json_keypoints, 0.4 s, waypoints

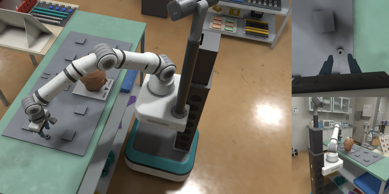R 536 486 74, 0 0 -100, -1 100 0, 38. Base. Camera -98 1051 1293, 14 -59 -79, -96 -26 3
{"arm": {"points": [535.9, 486.5, 194.3, 536.3, 457.3, 74.3, 535.6, 515.5, 74.3]}, "base": [0.0, 0.0, 0.000]}

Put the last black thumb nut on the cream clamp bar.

{"arm": {"points": [537.8, 485.7, 148.0, 538.3, 456.5, 28.0, 537.6, 514.7, 28.0]}, "base": [0.1, 0.0, 0.000]}
